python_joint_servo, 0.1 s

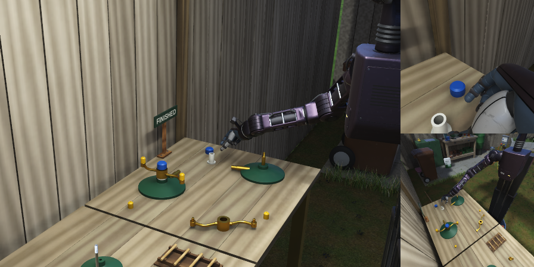R joints 18 44 -31 70 -3 -42 127, 551 -431 80, 62 15 -77, 23 -97 0, 27, tips 12 12 104, 12 67 105, 5 37 62, -9 34 56, -18 33 50. Torso joints 849. Base. Camera 185 1286 849, 24 -89 -38, -96 -27 3
arm.servo_j([0.321, 0.774, -0.544, 1.215, -0.045, -0.738, 2.220])
arm.gripper.move(0.027)
arm.move_thumb(0.012, 0.012, 0.104)
arm.move_index(0.012, 0.067, 0.105)
arm.move_middle(0.005, 0.037, 0.062)
arm.move_ring(-0.009, 0.034, 0.056)
arm.move_little(-0.018, 0.033, 0.050)
torso.move(0.849)
base.move(0.000, 0.000, 0.000)

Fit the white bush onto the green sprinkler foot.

arm.servo_j([0.330, 0.764, -0.546, 1.196, -0.050, -0.730, 2.218])
arm.move_little(-0.018, 0.033, 0.049)
